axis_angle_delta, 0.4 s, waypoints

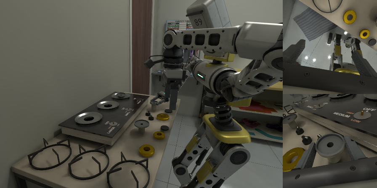R 313 -332 73, 79 52 -31, 55 -83 0, 65. L 308 260 315, 0 0 -100, 0 -100 0, 110. Base. Camera 407 796 517, 1 -95 -32, -100 -2 2

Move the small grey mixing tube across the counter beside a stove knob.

right position: 0.0 0.0 -0.6; rotation: -0.50 -0.10 -0.86 0.2; gripper: 5.6
left position: 0.0 0.0 0.0
base: 0.0 0.0 0.1
